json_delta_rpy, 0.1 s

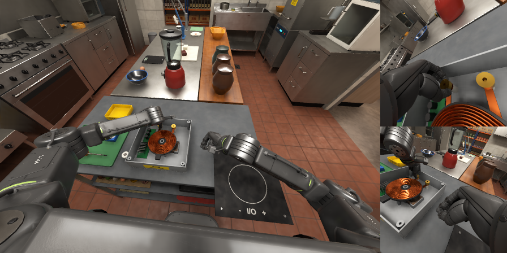R 398 -22 152, -6 43 -90, 99 16 1, 0, tips 13 35 102, 20 41 105, 5 40 105, -8 35 51, -18 34 46. L 565 227 58, 0 -1 -100, -87 -50 1, 16, tips 12 -25 104, 19 -55 105, 5 -54 104, -9 -36 47, -18 -35 43. Base. Head 6 51. Camera 128 10 625, 62 6 -78, 10 -99 0

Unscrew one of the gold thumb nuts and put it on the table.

{"left": {"position": {"x": -0.4, "y": -0.6, "z": -1.0}, "rotation": {"roll": -0.2, "pitch": 0.1, "yaw": 6.3}, "grip": 0.02}}
